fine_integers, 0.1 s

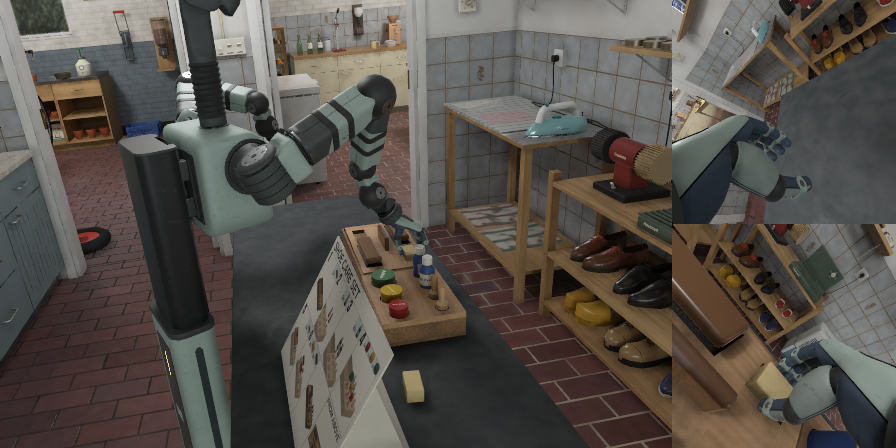R 478 -167 82, 0 -1 -100, 92 -38 0, 29, tips 12 15 105, 18 57 106, 3 57 105, -11 56 103. L 423 322 203, 0 0 -100, -97 -26 0, 41, tips 13 -13 105, 17 -66 105, 3 -66 106, -10 -66 102. Base. Camera -365 -1191 728, 48 79 -39, 84 -54 -8
47803,-16674,8247,26039,17432,-66,2910,1234,1534,10467,1835,5704,10555,300,5705,10509,-1057,5619,10285,42318,32152,20280,-24902,19109,-9,4057,1274,-1260,10459,1747,-6563,10522,328,-6591,10558,-1028,-6574,10225,0,0,0

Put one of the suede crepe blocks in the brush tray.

47742,-16725,8255,26031,17433,-62,1466,1287,1836,10417,1835,5505,10506,301,5555,10459,-1057,5469,10235,42308,32188,20281,-24900,19107,-7,4100,1291,-1202,10457,1734,-6553,10496,332,-6635,10554,-1024,-6524,10223,0,-9,3
